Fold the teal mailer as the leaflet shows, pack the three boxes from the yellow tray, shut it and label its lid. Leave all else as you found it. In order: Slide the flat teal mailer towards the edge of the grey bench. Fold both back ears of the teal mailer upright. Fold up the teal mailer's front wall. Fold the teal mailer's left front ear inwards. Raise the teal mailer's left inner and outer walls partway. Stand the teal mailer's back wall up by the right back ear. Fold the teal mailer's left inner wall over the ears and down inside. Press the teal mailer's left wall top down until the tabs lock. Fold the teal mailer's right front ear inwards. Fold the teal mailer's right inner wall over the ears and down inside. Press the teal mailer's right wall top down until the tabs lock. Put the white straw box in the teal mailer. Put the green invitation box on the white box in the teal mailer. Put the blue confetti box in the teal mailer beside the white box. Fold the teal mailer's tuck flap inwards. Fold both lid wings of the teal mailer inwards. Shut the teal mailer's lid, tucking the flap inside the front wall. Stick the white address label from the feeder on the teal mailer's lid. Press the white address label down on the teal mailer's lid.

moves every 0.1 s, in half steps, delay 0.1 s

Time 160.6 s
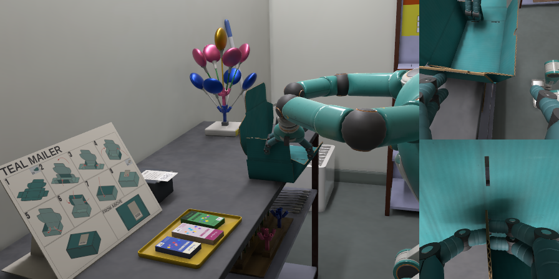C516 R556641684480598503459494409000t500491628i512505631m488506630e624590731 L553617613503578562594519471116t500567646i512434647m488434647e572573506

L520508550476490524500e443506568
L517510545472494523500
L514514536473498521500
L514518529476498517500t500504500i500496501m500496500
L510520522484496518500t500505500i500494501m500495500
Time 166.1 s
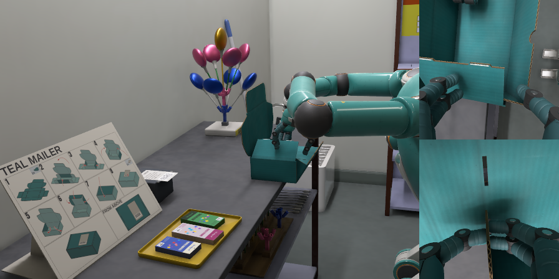C516 R557641683481598502459494409000t500491628i512506630m488506631e624590731 L556619627489594531592522466085t500552646i512449647m488451647e555574536

L503500497503500499500t500507499i500491499m500492499
L501500496t500505500i500492500m500495500
Rt500516490m500486492 L503500499t500506500i500491500m500494500
L504502499502500501500t500504500i500495500m500496500
L504504499503500503500t500505500i500494499m500495500
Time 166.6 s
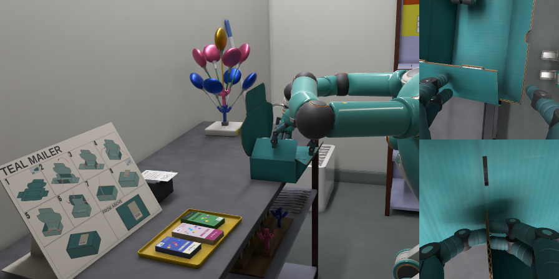C516 R557641683481598502459494409000t500491628i512506630m488506631e624590731 L558619627489594533592522467108t500562645i512435646m488439646e555574534

L503506497504498508500t500505500i500494499m500494500
L505508497505496512500t500505500i500495500
L506512500506496514500t500505500i500495500m500495500
L505514504505496516500
L505516506505496518500t500504500i500497500m500496500
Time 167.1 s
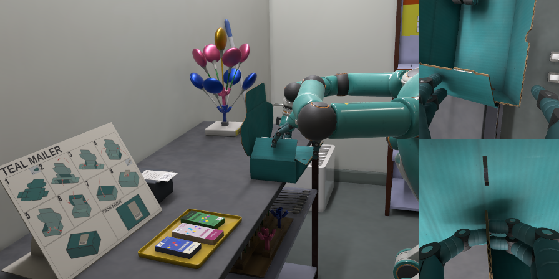C516 R557641683481598502459494409000t500491628i512505630m488506631e624590731 L559621626479591536590533471124t500570645i512427645m488431646e556575532

L505520510504494522500i500498501
L503520511504494522500t500499500i500503501m500501500
L499516510503496518500i500505501
L498510506501498511500i500507501
Li500507502
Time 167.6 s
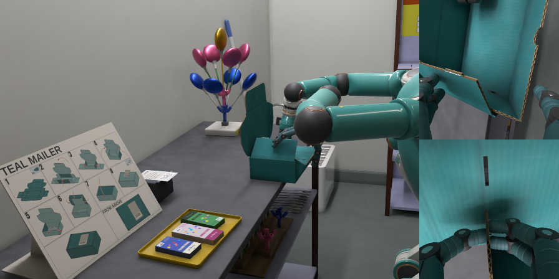C516 R557641683481598502459494409000t500491628i512505630m488506631e624590731 L559625628461584538584550476125t500571645i512426645m488430646e554578537

Li500507502
Li500507502
hold
Rt500516491m500486491 Li500506502
L497500501t500498500i500507501m500503500
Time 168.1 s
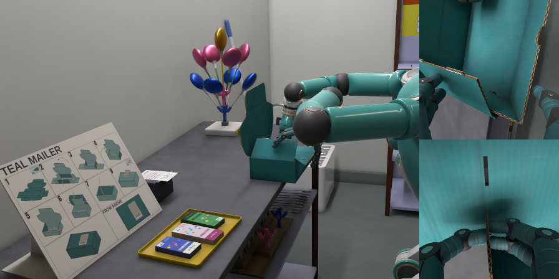C516 R557641683481598502459494409000t500491628i512505630m488506631e624590731 L559625628460584538583550476123t500570645i512429646m488431646e554578537

Lt500494502i500507502m500506502
L495500503498502499500t500485503i500513503m500512503
L493498502t500473503i500522504m500521503
L493498502t500471502i500525504m500523503
L493498502t500468499i500527502m500525501
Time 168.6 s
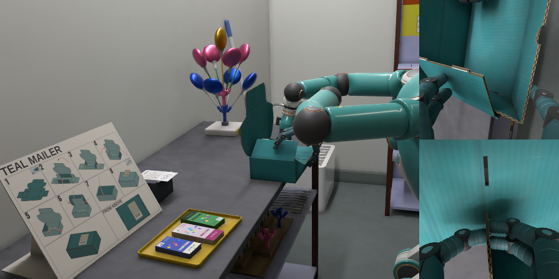C516 R557641683481598502459494409000t500491628i512505630m488506631e624590731 L558625629461584538583550475091t500552649i512442649m488446649e554578537

L493500502497500501500i500520501
L493500502t500484495i500517497m500513497
L494500505t500493497i500512497m500508497
L494498505498500499500t500502500i500500499m500498500
L494500505t500491499i500516498m500508504
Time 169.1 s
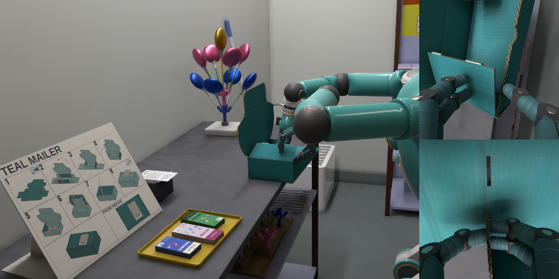C516 R557641684481598502459494409000t500491628i512505630m488505631e624590731 L557624629460584537583550475043t500527646i512465648m488470648e554578538

L494500505497500501500t500484496i500514499m500516504
L494502505496502501500
L494500506496502501500t500490496i500506499m500513500
L494502506t500499499i500496500m500504498
Ri500482484m500485490 Lt500510502i500487501m500494497
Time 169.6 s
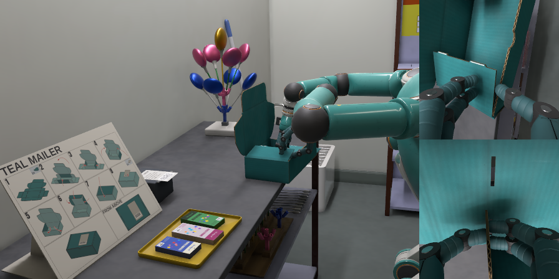C516 R557642684481598503459494409000t500491629i512505630m488505631e624590731 L555624630460585534582550473022t500517644i512478647m488477653e553577540

Lt500519505i500480503m500483496
Lt500522505i500486502m500481496
Lt500519504i500494501m500483497
Lt500507501m500494500
Lt500497500i500502500m500501502
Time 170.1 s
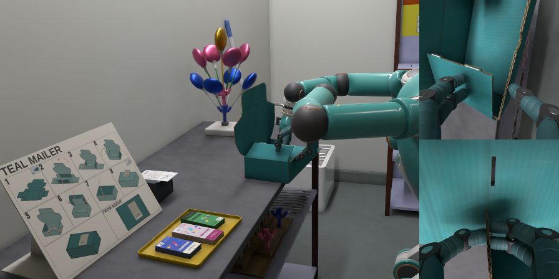C516 R557642684481598503459494409000t500491629i512505630m488505631e624590731 L555624630460585534582550473063t500540649i512460650m488459648e553577540

Lt500491499m500504502
Lt500490498
Lt500491498
Lt500492498i500503499
Lt500493498
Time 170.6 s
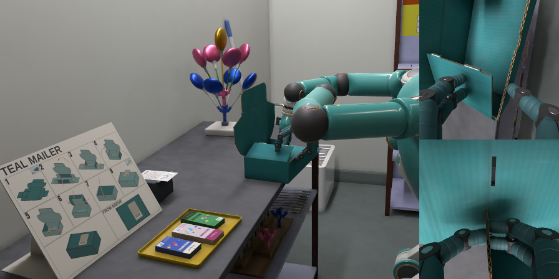C516 R557642684481598503459494409000t500491629i512505630m488505631e624590731 L555624630460585534582550473054t500532647i512460650m488462650e553577540

hold
Lt500495499i500504500
hold
Lt500498500
Lt500499501i500504500
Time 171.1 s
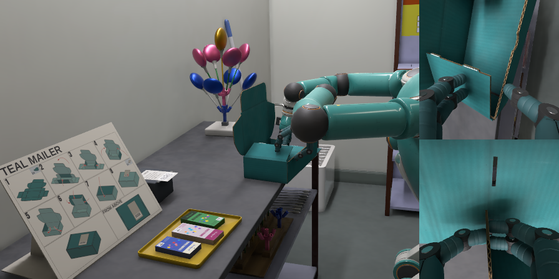C516 R557642684481598503459494409000t500491629i512505630m488505631e624590731 L555624630460585534582550473050t500528646i512461649m488462650e553577540

Lt500501501
Lt500501501i500504500
Lt500502501
Lt500502501
Lt500502501
Lt500499500
Lt500498499
hold
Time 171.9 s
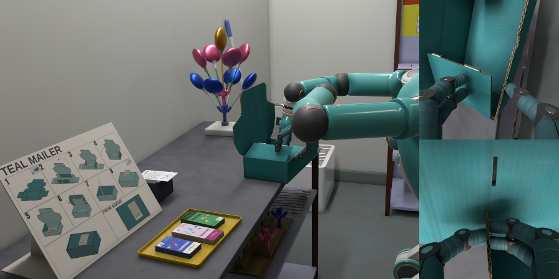C516 R557642684481598503459494409000t500491629i512505630m488505631e624590731 L555624630460585534582550473052t500531648i512462649m488462650e553577540

hold
Lt500498499i500503501
Lt500498499
hold
Lt500499499
Rm500485488 Lt500500499
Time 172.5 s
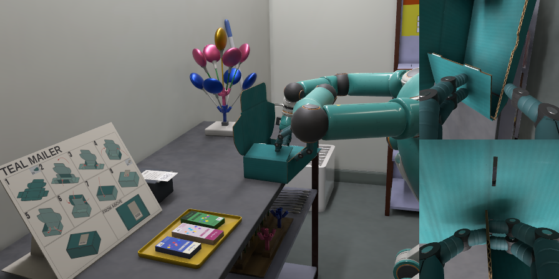C516 R557642684481598503459494409000t500491629i512505630m488505630e624590731 L555624630460585534582550473051t500530646i512462650m488462650e553577540

Lt500501500i500502499
Lt500501501
Lt500502502
hold
Lt500501501
Lt500501501
hold
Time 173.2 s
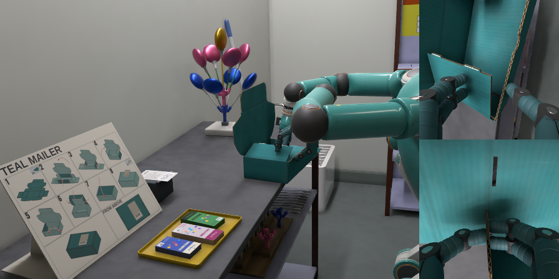C516 R557642684481598503459494409000t500491629i512505630m488505630e624590731 L555624630460585534582550473054t500533648i512462650m488462650e553577540

Li500501500
hold
Lt500498499
hold
Lt500498499
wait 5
Lt500500501
hold
Li500501500
hold
hold
hold
Lt500500499
Rt500516492m500484488
hold
hold
Lt500498500
Lt500497499
Lt500496499
L500504500496502501500t500496499
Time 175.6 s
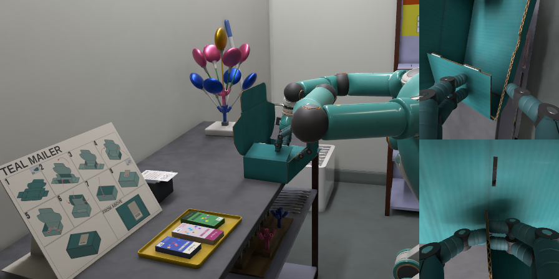C516 R557642684481598503459494409000t500491629i512505630m488505630e624590731 L555624630460585534582550473053t500532648i512462650m488462650e553577540

L499514502489508501500i500501500
L499522502484512499500t500497499
L501522503477510499500e494490534
L501516503478508497500t500481494i500521496m500518501e494490538
L501508503485504495500t500487496i500509498m500512501e495496522
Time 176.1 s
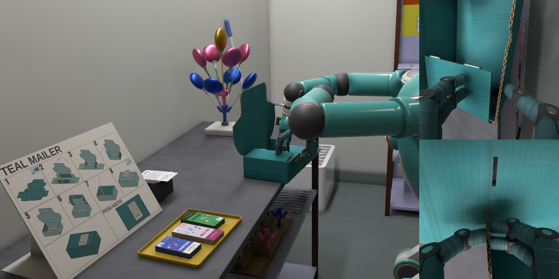C516 R557642684481598503459494409000t500490629i512505630m488505630e624590731 L556628631462590524580544459045t500526646i512465649m488462651e552576546

L500506500490502493500t500499500i500496500m500504500
L501502498494502492500t500512504i500487502m500495499
L501502498495500490500t500516505i500490502m500492499
L501502498495500490500m500493499
L500502500494500492500t500502500m500494499
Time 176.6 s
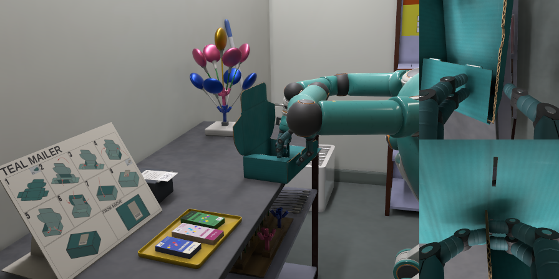C516 R557642684481598503459494409000t500490629i512505630m488505630e624590731 L556629630470594518582535455054t500533649i512461650m488462650e552576548

L501502498494500492500t500496499m500495499
L501502498495500490500
L500502500495502490500t500497499m500497500
L500502500494502492500
L503502499492500491500m500500501
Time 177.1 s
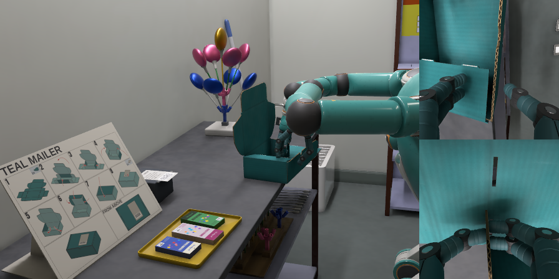C516 R557642684481598503459494409000t500490629i512505630m488505630e624590731 L557628630477596513584527452053t500529647i512461650m488457649e552575550

L503502499494500492500
L500504500
Lm500504500
Lm500504500
Lm500505500
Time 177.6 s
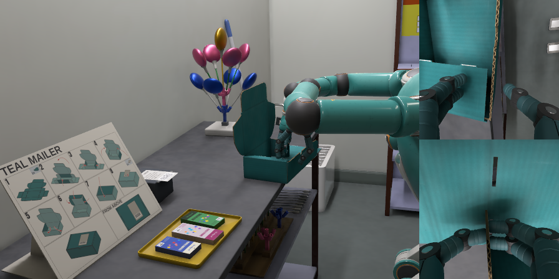C516 R557642684481598503459494409000t500490629i512505630m488505630e624590731 L557628629480597511585523452053t500529647i512461650m488455650e551575551

Ri500483485 Lm500506500
hold
Lm500507500
hold
Lm500507501
Lm500508501
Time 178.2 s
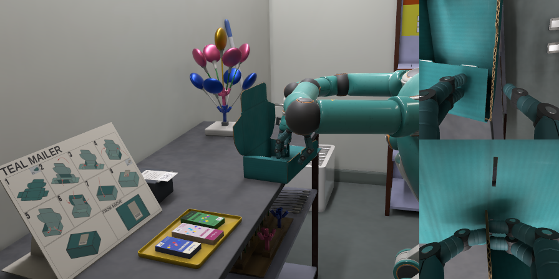C516 R557642684481598503459494409000t500490629i512505630m488505630e624590731 L557628630480597511585523452053t500529647i512461650m488457650e551575551

hold
Lm500508500
hold
hold
hold
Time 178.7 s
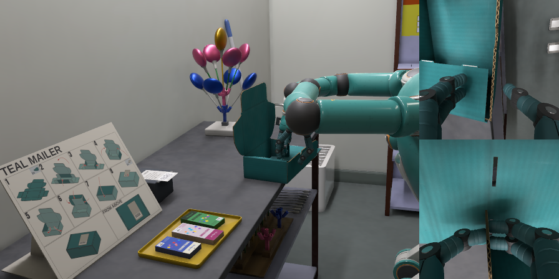C516 R557642684481598503459494409000t500490629i512505630m488505630e624590731 L557628630480597511584523452051t500529647i512461650m488459651e551575551

Lm500506499
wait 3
Lm500504500
Lm500503500
hold
hold
Lm500502500
hold
hold
Lm500501500
hold
hold
L496500501496500492500t500486497i500517498m500512502
L493498502492500487500t500487496i500514498m500521502
L492496504490500484500t500497499i500503499m500513501
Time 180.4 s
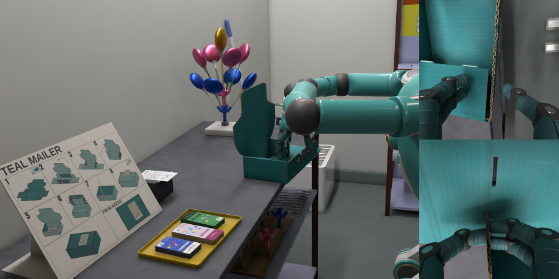C516 R557642684481598503459494409000t500490629i512505630m488505630e624590731 L557628630484598508585518451034t500519645i512472649m488465652e551575552

L495498503490500484500t500512502i500487501m500500499
L494498500492498485500t500529505i500471502m500481497
L494498500492500485500t500518505i500505500m500500499
L492498500492506487500t500491497i500515497m500515497
L492498500492514487500t500490496i500512496m500512497
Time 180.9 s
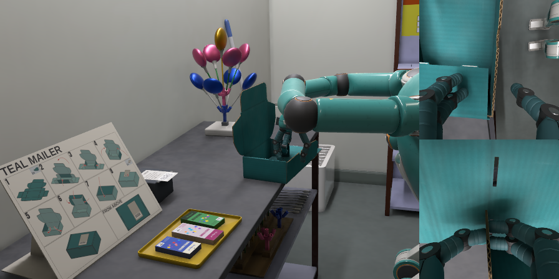C516 R557642684481598503459494409000t500490629i512505630m488505630e624590731 L556626630497600500586502449054t500538649i512466650m488466650e551575556

L493498496491516489500t500501497i500492498m500500497
L494498494491516489500m500490498
L494498494491516489500m500486499
L493496496491516489500m500486500
L490496497490516491500m500487500
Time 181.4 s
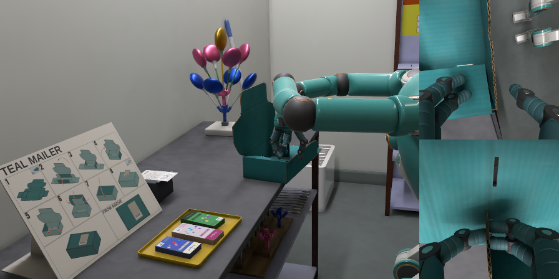C516 R557642684481598503459494409000t500490629i512505630m488505630e624590731 L555625629508599492576489436059t500538646i512459648m488464647e551575559

L492498498492516491500m500490500
L496500499495510494500m500492500
Lm500493501
L498502499m500495501
hold
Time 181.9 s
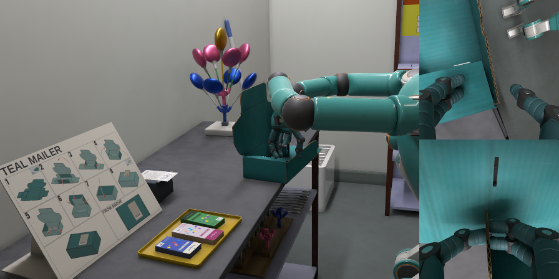C516 R557642684481598503459494409000t500490629i512505630m488505630e624590731 L554624628511599487570483431064t500538646i512458648m488456647e551575562

Lm500498501
hold
Ri500483486m500484487 Lm500499501
Lm500499501
hold
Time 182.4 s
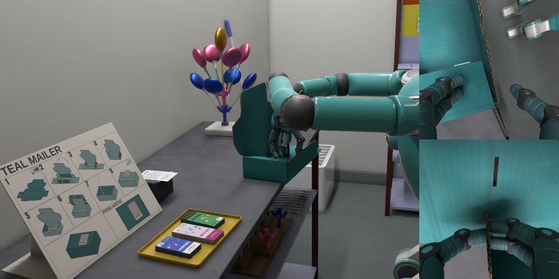C516 R557642684481598503459494409000t500490629i512505630m488505630e624590731 L554624628511599487570483431064t500538646i512458648m488456648e551575562

Lm500500501
L496504499499504497500e501492498
L492502500495516494500m500501501e502480513
L485502500492528493500e503476524
L483500501490532491500e504476526
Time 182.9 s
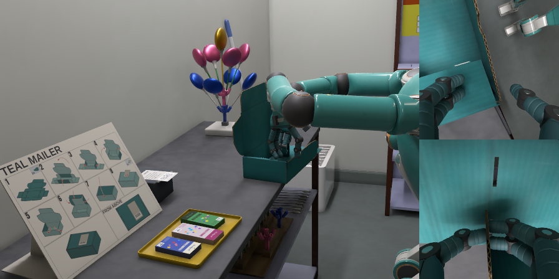C516 R557642684481598503459494409000t500490629i512505630m488505630e624590731 L552624628512598483561479424062t500538646i512458648m488460649e551572564

L483502501490534491500m500498500e505480525
L483502501492534491500e506476529
L485504502494534494500m500496500e505480523
L485502500501534496500m500495500e502490507
L486504498507534498500m500495500e499500489
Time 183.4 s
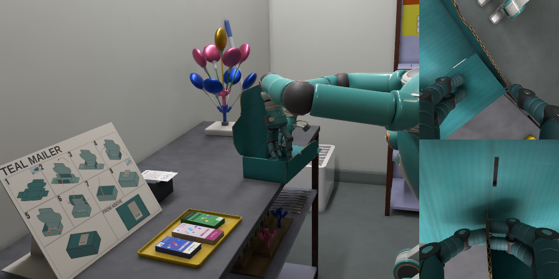C516 R557642684481598502459494409000t500491629i512505630m488505630e624590731 L548624628511596474532472410062t500538646i512458648m488461648e553567569

L484506497511532499500m500495499e498500487
L484508497511532499500m500495500e498506480
L486508498511534499500m500496500e497508482
L487510500513534500500t500501499i500499499m500498499
L487510500513532500500t500497499i500502499m500503499
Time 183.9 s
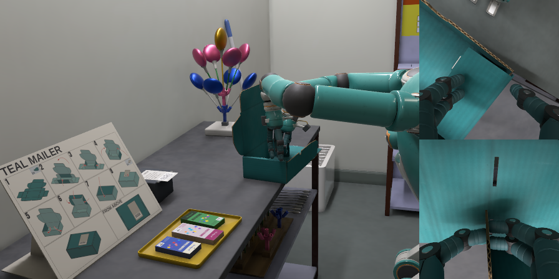C516 R557642684481598502459494409000t500490629i512505630m488505630e624589731 L544626628504598482502482402063t500538646i512458648m488458648e552568564

L487508502515532500500t500489497i500507498m500508498
L487508502515530500500t500479495i500515498m500515498
L489510503515530500500t500479495i500516498m500516498
L486510504516532501500t500508502i500501501m500502501
L488510505515528500500t500514503i500495501
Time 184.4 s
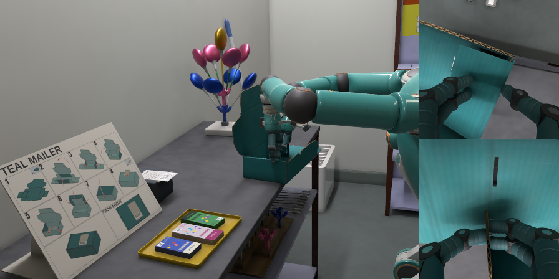C516 R557642684481598503459494409000t500490629i512505630m488505630e624589731 L541627628500600496472496404037t500525643i512472645m488470646e552570557

L494510505508516500500t500516503m500494501
Lt500506501m500495501
L499502502t500500499m500496501
Lt500497499
L497504501501502498500t500496500i500502500m500501500
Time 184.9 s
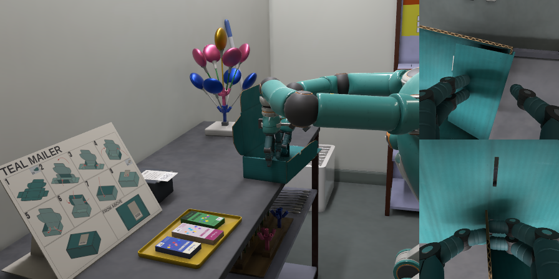C516 R557642684481598503459494409000t500490629i512505630m488505630e624589731 L540628629500600500465500406055t500537645i512465646m488464647e551571555

L495510503503510497500t500495500i500504500m500505499
L492514504508516496500t500487498i500511499m500512498
L492516504510518495500t500476493i500519495m500521495
L491518501510518495500t500471489i500524493m500525493
L493524502513512493500t500505501i500495501m500497501
